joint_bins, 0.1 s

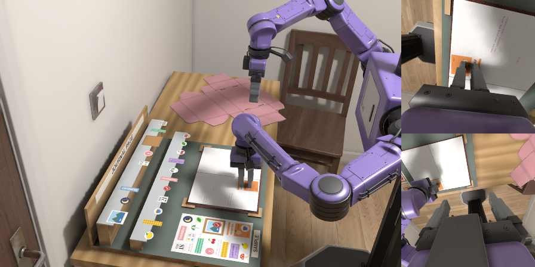R joints 136 7 60 78 108 101 -156, 488 10 277, 0 0 -100, 0 -100 0, 94. L joints 70 47 105 103 40 118 104, 484 190 41, -6 1 -100, 100 0 -6, 16. Torso joints 725. Base. Camera 455 1256 919, 14 -82 -55, -98 -18 2

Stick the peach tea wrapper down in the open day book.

128 128 128 129 128 128 129 255 130 129 128 129 129 130 128 44 128 128 128 128
